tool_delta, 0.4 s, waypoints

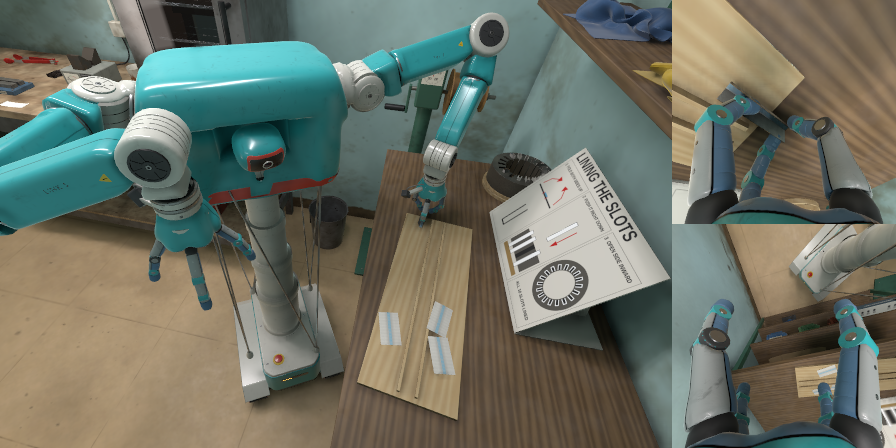R -197 421 321, 0 100 0, 95 0 31, 126, tips 0 -73 123, 72 0 123, 0 72 123, -72 0 123. L 303 676 750, 9 99 13, -92 3 39, 15, tips 0 15 124, 42 0 123, 0 -14 124, -99 0 106. Base. Camera 1605, 2 71 71, 100 -3 0

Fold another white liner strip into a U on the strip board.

R500500500500500500500t500500500i500500500m500500500r500500500 L499500502500499500501t500498497i499501501m500496499r501500500 B500500500
